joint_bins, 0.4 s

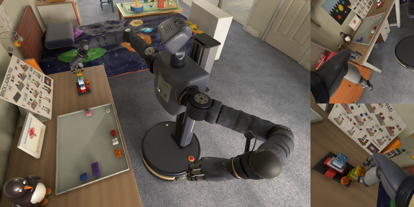R joints 71 91 -76 84 92 -48 -2, 497 -609 102, 1 -1 -100, 100 -9 1, 17, tips 15 26 124, 15 70 125, 7 45 62, -10 43 56, -22 42 51. L joints 91 126 -60 115 132 -93 -44, 222 470 284, 0 0 -100, -71 70 0, 96, tips 15 12 123, 21 -106 124, 4 -106 125, -13 -107 122, -28 -104 102. Torso joints 542. Base. Camera 499 571 902, -33 -58 -74, -88 48 2

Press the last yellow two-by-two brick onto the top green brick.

129 128 129 129 127 127 129 87 128 119 128 128 135 128 128 126 134 128 128 130 127 128 130 128 128 128 128 128 128 128 255 128 128 128 128 128 128 128 128 128 128 128 128 128 128 128 128 128 128 128
